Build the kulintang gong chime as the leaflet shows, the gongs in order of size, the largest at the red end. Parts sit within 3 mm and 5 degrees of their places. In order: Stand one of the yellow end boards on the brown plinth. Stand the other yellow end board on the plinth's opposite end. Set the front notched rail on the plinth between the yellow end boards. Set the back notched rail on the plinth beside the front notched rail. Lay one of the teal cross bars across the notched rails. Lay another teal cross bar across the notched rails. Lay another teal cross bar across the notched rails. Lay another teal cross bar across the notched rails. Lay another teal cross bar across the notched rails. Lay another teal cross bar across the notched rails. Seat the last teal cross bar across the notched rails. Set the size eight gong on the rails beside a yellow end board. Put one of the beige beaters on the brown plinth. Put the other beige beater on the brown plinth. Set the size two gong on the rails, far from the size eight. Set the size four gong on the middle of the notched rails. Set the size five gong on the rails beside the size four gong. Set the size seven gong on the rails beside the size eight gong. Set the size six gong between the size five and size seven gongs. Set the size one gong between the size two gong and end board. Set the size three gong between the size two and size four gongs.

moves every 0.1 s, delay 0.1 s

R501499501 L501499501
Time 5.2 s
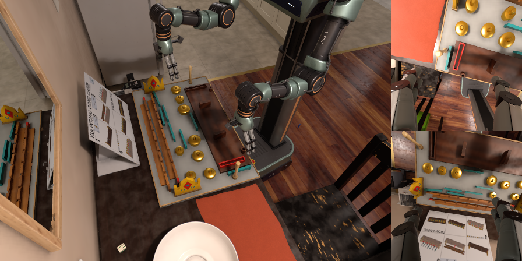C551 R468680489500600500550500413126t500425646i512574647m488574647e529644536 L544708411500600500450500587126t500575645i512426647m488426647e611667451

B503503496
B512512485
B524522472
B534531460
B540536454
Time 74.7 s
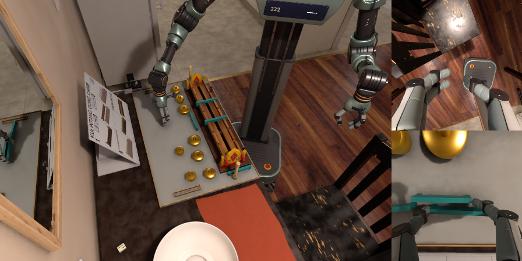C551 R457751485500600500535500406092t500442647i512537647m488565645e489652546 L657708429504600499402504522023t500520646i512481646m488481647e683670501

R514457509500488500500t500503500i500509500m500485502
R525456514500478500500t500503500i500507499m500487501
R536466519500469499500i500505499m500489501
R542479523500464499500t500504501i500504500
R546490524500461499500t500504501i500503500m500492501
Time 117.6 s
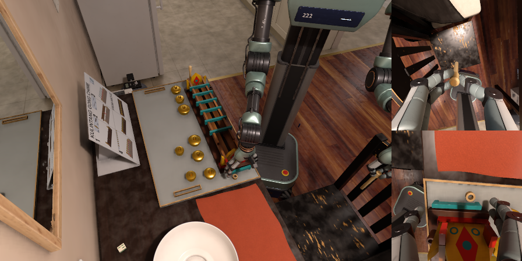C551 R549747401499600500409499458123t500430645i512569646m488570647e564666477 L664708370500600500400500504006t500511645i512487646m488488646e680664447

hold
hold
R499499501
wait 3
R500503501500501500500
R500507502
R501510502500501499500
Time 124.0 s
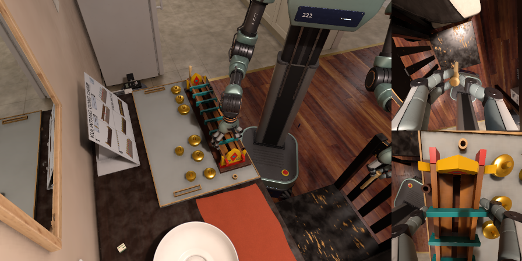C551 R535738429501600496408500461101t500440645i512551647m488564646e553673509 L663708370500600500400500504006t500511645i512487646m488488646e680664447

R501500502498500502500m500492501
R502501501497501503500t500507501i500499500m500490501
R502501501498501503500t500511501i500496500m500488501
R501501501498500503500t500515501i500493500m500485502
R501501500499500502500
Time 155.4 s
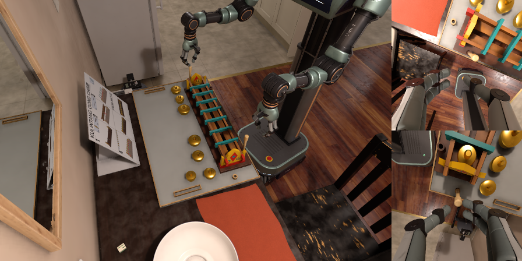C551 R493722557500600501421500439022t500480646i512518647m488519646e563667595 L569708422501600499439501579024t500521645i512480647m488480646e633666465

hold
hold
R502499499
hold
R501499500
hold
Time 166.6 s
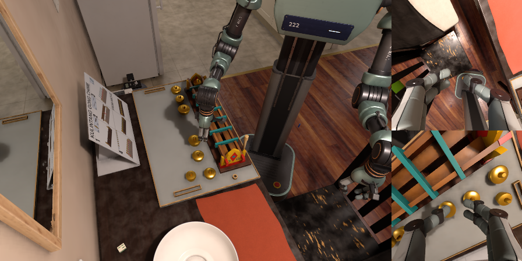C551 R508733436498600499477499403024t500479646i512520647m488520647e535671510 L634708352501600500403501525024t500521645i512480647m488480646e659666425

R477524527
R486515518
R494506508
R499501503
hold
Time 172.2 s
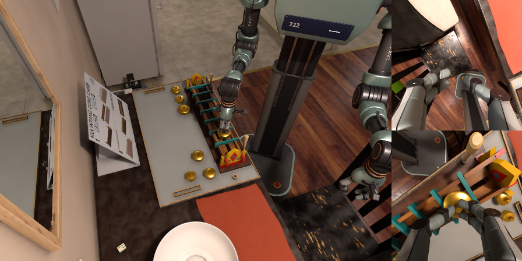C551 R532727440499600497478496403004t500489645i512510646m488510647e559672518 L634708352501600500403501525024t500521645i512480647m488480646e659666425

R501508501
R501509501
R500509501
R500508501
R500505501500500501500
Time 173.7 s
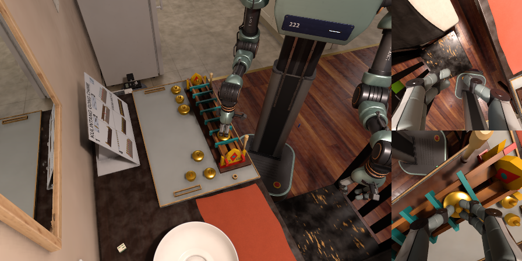C551 R533733440498600497478496403009t500487645i512513646m488512647e560672517 L634708352501600500403501525024t500521645i512480647m488480646e659666425

R501491501t500495500m500507499
R501487501i500503500m500504500
R500485500
R494490497
R487496493501500499500
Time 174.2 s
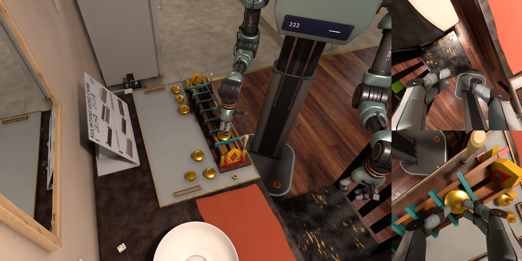C551 R533728440498600497478496403021t500481646i512519646m488519647e560672517 L634708352501600500403501525024t500521645i512480647m488480646e659666425

R473500486
R460503479501499499500
R452513474
R452524474501500499500
R460529478
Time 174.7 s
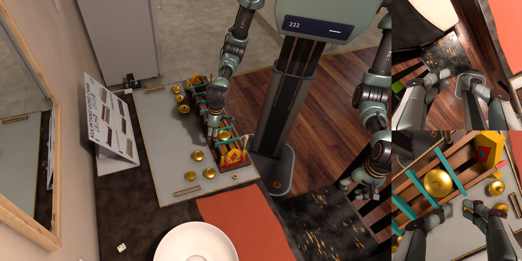C551 R517730431500600498479498402021t500481646i512519646m488519647e542673508 L634708351501600500403501525024t500521645i512480647m488480646e659666425

R470527484501500500500
R483520491
R493512496
R499506500
hold
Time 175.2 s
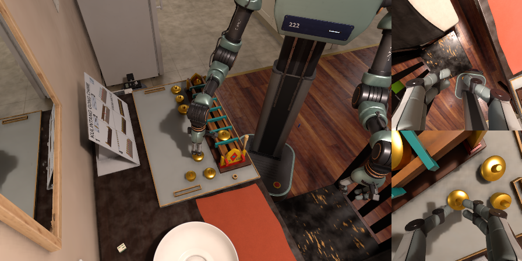C551 R503743423501600501479501402021t500481646i512519646m488519647e533671496 L634708351501600500403501525024t500521645i512480647m488480646e659666425

hold
hold
R501502500
R501506500
R501510501
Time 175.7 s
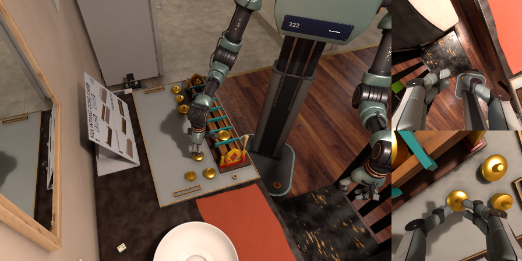C551 R503744423500600500479500402021t500481646i512519646m488519647e533671496 L634708352501600500403501525024t500521645i512480647m488480646e659666425

R500511501499500501500t500504500i500496500m500495500
R500510501t500505500m500494500
R501508501t500505500i500496500
R501504501t500505500i500495500m500494499
Rt500505500m500494499
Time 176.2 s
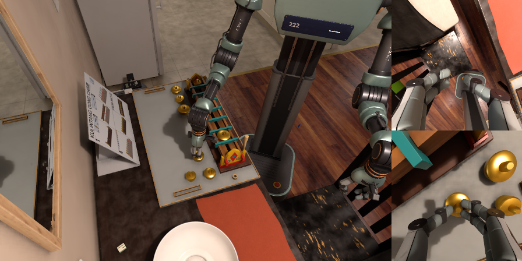C551 R503750423500600500479500402012t500485646i512515646m488514647e534672494 L634708352501600500403501525024t500521645i512480647m488480646e659666425

Rt500505500i500495500m500494500
Rt500500499i500495500m500499500
Rt500502499i500499500m500498499
Rt500507497i500497498m500495497
Rt500512495i500494497m500492496
R500494501t500511496m500492497
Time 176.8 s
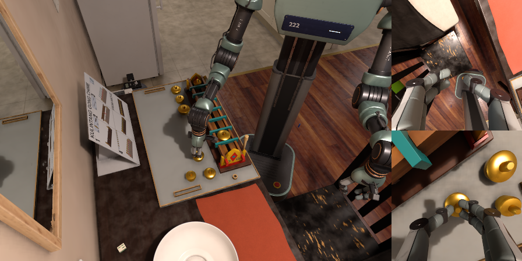C551 R503750423500600499479499402007t500487646i512511647m488511647e534672494 L634708352501600500403501525024t500521645i512480647m488480646e659666425

R500487502
R500475507500499500500
R499465516500498500500
R498457532500495500500t500510495i500493497m500491496
R499457546500492500500t500512495i500492497m500490496
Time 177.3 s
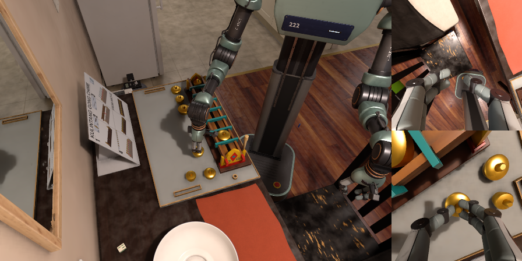C551 R502741426500600499480499402005t500489645i512511646m488511647e532671500 L634708351501600500403501525024t500521645i512480647m488480646e659666425

R504465555500491500500t500513494i500491496m500489495
R510477557499490499500m500489496
R517489554499490499500
R523496553500489499500
R529499547500490499500
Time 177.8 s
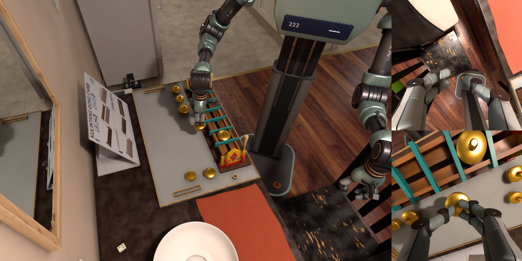C551 R506725453499600498497498400004t500489645i512511646m488510646e519658532 L634708352501600500403501525024t500521645i512480647m488480646e659666425

R531499542500491500500
R529499534500493500500
R523499524500495499500
R515500514500497499500
R507502506500498500500
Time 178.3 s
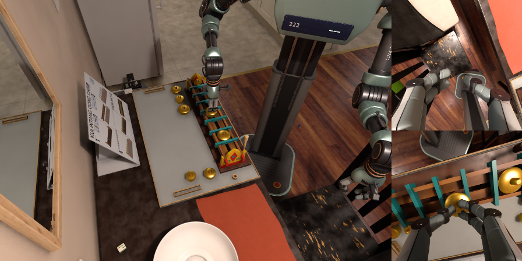C551 R520725473500600498511498401004t500489645i512511646m488510646e520646551 L634708352501600500403501525024t500521645i512480647m488480646e659666425

R502502502
R501502501
hold
hold
hold
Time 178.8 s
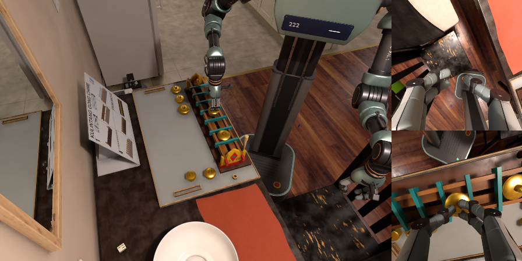C551 R521727474501600498513498401004t500489645i512511646m488510646e522646552 L634708351502600500403501525024t500521645i512480647m488480646e659666425

R501501501
R501503501499500501500
R501505501
R501508501499500501500
R501509501
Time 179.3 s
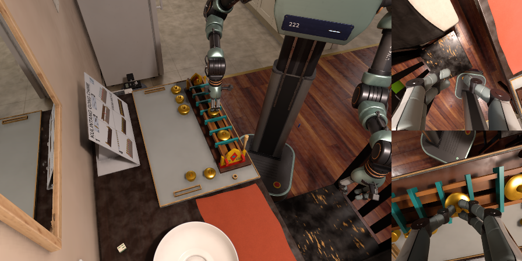C551 R522729474500600497513497401004t500489645i512511646m488510646e524647552 L634708352502600500403501525024t500521645i512480647m488480646e659666425

R501510501
R500508501
R500506500
hold
hold
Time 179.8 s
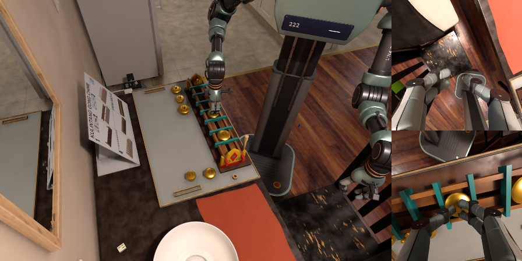C551 R521733474499600496513496401004t500489645i512511646m488510646e529650552 L634708352502600500403501525024t500521645i512480647m488480646e659666425

hold
Rt500509496i500493497m500493497
Rt500503499i500497499m500498499
R501498501t500499500i500501500m500501500
Rt500498500i500502500m500502500
Rt500497500i500503500m500503500
Rt500496500i500504500m500504500
R501496501t500493500i500507500m500508500
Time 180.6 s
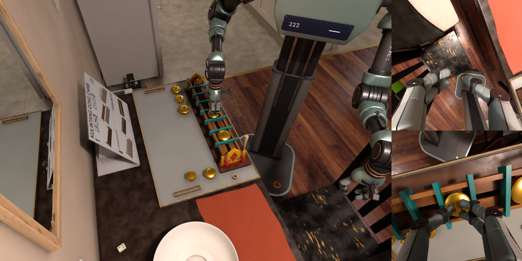C551 R521733474499600496513497401009t500486646i512513646m488512647e529650552 L634708352502600500403501525024t500521645i512480647m488480646e659666425

R501491501t500495500m500506500
R500486501i500503500m500504500
R500485500
R500489495500501500500
R500495488500502500500
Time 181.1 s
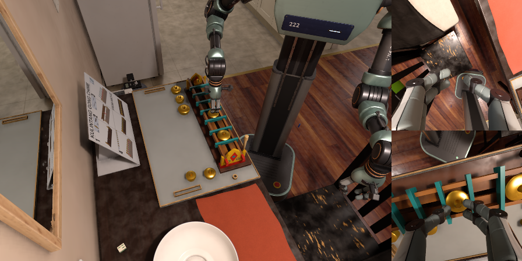C551 R521728474499600496513496401021t500481646i512519646m488519647e525647552 L634708352501600500403501525024t500521645i512480647m488480646e659666425

R499498473500504500500
R497499459501505500500
R496500449501507500500
R496499444501508500500
R496499443501508500500
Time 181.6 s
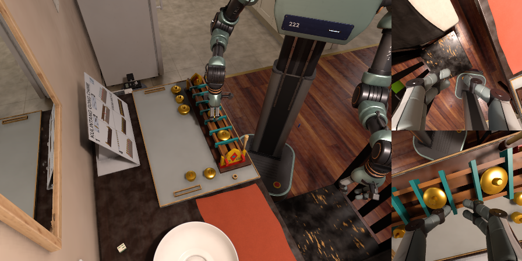C551 R520727458499600497505497400021t500481646i512519646m488519647e534662537 L634708352502600500403501525024t500521645i512480647m488480646e659666425

R496499441500508500500
R497500443500507500500
R496503442500507500500
R496514443501508500500
R496524443501508500500
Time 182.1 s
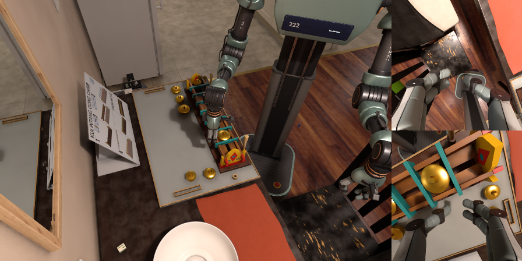C551 R518728427500600499491499400021t500481646i512519646m488519647e543674503 L634708352502600500403501525024t500521645i512480647m488480646e659666425

R497529449500507500500
R497528458499506501500
R498520473499504501500
R498512483
R499505494499501500500
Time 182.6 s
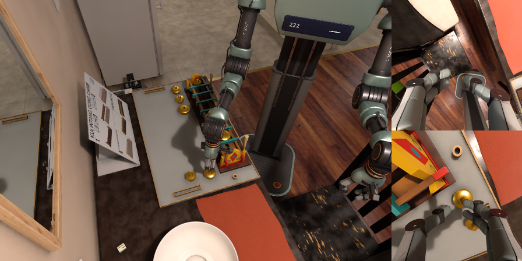C551 R516742402500600501479501402021t500481646i512519646m488519647e543670476 L634708351502600500403501525024t500521645i512480647m488480646e659666425

hold
R500499501
hold
hold
R500503500
R499507500
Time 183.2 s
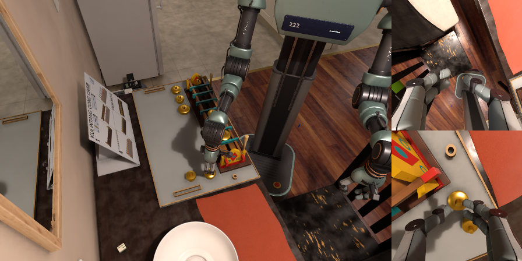C551 R516743400500600500479500402021t500481646i512519646m488519647e543669473 L634708352501600500403501525024t500521645i512480647m488480646e659666425

R499510501
R500511501t500504500i500496500m500496500
R501511501t500505500i500495500m500495500
R500508501t500505500m500495500
R500504501t500505500i500495500m500495500
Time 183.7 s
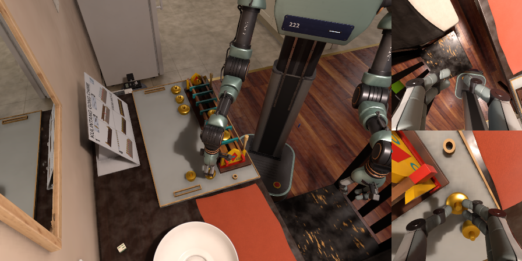C551 R515749400500600500479500402016t500483646i512517646m488516647e542668472 L634708351501600500403501525024t500521645i512480647m488480646e659666425

Rt500505500i500495500m500495500
Rt500505500i500495500m500495500
Rt500500499i500498500m500494500
Rt500502499m500499499
Rt500507497i500495498m500496498
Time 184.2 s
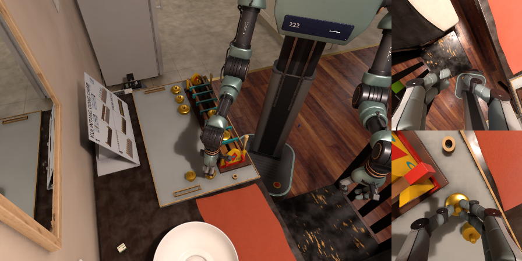C551 R515750400500600500479500402008t500486646i512512647m488510647e542668471 L634708352501600500403501525024t500521645i512480647m488480646e659666425

R501499501t500513495i500492497m500494497
R500493501t500515494i500490496m500490496
R500485502i500490496
R500471510500499500500i500489495
R501460521500497500500i500488495
R501455535500495500500m500493497
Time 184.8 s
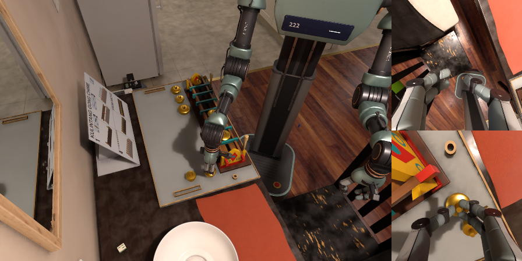C551 R515744401500600500479500402004t500490645i512512647m488509646e543669475 L634708351501600500403501525024t500521645i512480647m488480646e659666425

R500457545500493500500
R500461554500491500500
R500468561500490500500
R501480565500489500500
R501491566500489500500
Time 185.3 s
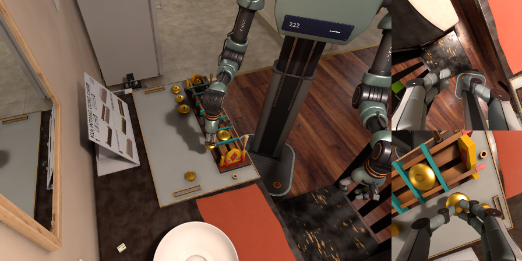C551 R516723425500600499492498400004t500490645i512512647m488509646e540673501 L634708352501600500403501525024t500521645i512480647m488480646e659666425

R500498566500489499500
R500500567500489499500
R501500563500490500500
R502499558500491500500
R501499552500491499500
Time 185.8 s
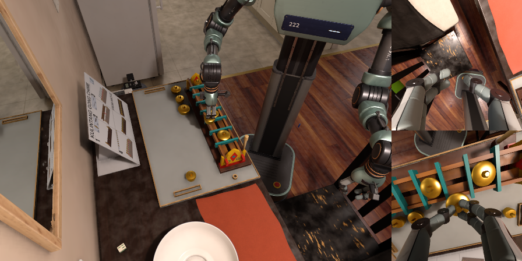C551 R516721459500600498512498401004t500490645i512512647m488509646e522656540 L634708352501600500403501525024t500521645i512480647m488480646e659666425

R501499544500492499500
R501499537500494499500
R501499534500495500500
R502504531500495500500
R503511528500495499500
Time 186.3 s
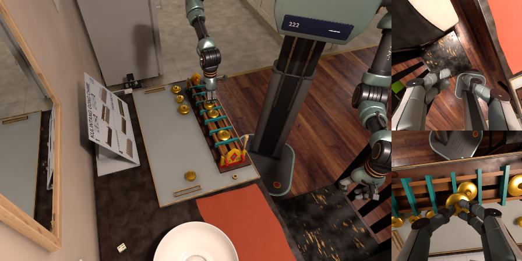C551 R516721482500600497525497403004t500490645i512512647m488509646e495620547 L634708352502600500403501525024t500521645i512480647m488480646e659666425

R501513520
R501510510500499500500
R501506503
hold
hold
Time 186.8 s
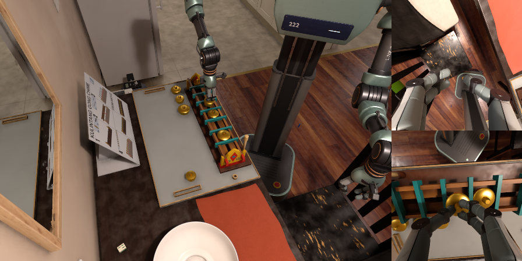C551 R516726490501600497529497404004t500490645i512512647m488509646e497618551 L634708352502600500403501525024t500521645i512480647m488480646e659666425

hold
R500501501
R500503501499500500500
R500505501
R501508500
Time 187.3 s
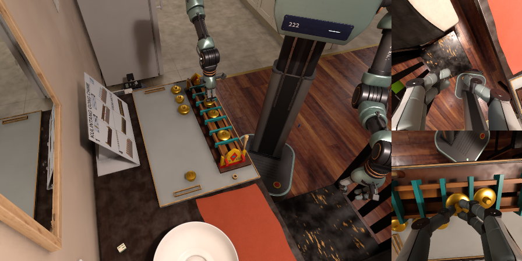C551 R516727490501600497529497404004t500490645i512512647m488509646e499619552 L634708351502600500403501525024t500521645i512480647m488480646e659666425

R501510500
R501510501
R501507500t500512495i500487495
R501505501
hold
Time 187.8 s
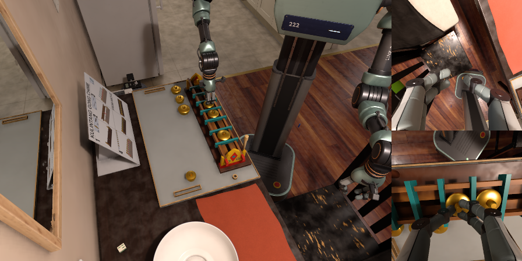C551 R516732490501600497529496404004t500490645i512512647m488509646e508628556 L634708352502600500403501525024t500521645i512480647m488480646e659666425

R501500501
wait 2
Rt500506498i500493498m500497499
Rt500501500i500499500m500499500
Rt500498500i500502500m500502500
Rt500497500i500503500m500503500
Rt500496500i500504500m500504500
R501498500t500493500i500507500m500508500
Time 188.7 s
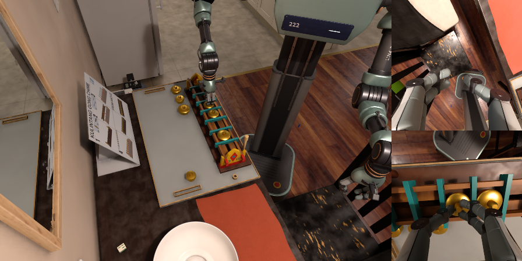C551 R516733490501600497529496404008t500487646i512514647m488510646e509629556 L634708352502600500403501525024t500521645i512480647m488480646e659666425

R500495500i500506499m500509500
R500491501i500503499m500506500
R501486501i500500499
R501484498i500499500
R498489490500502500500
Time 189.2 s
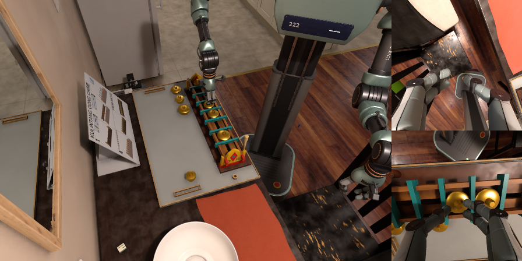C551 R516730490501600497529497404022t500481646i512520646m488519646e503623554 L634708352502600500403501525024t500521645i512480647m488480646e659666425

R495496479500504500500
R492499464500508500500
R490499451500511500500
R488499443501512500500
R488499440501512501500
